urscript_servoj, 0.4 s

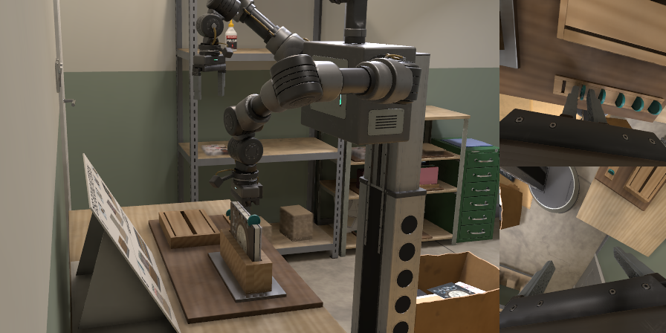R joints 137 32 -114 122 -72 35 -127, 431 -219 336, 0 0 -100, 82 57 0, 110. L joints 96 22 -121 109 -62 -4 -11, 468 180 37, 0 0 -100, -10 -99 0, 17. Torso joints 779. Base. Camera 1042 1605 578, -37 -90 -24, -93 38 1
servoj([2.3886, 0.5501, -1.9810, 2.1252, -1.2496, 0.6036, -2.2211]) # right
rq_move(0) # right
servoj([1.6748, 0.3919, -2.1048, 1.9070, -1.0744, -0.0640, -0.1985]) # left
rq_move(216) # left
set_torso([0.779])
set_base([0.000, 0.000, 0.0000])

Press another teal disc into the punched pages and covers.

servoj([1.6744, 0.3926, -2.1049, 1.9066, -1.0739, -0.0644, -0.1996]) # left
rq_move(255) # left
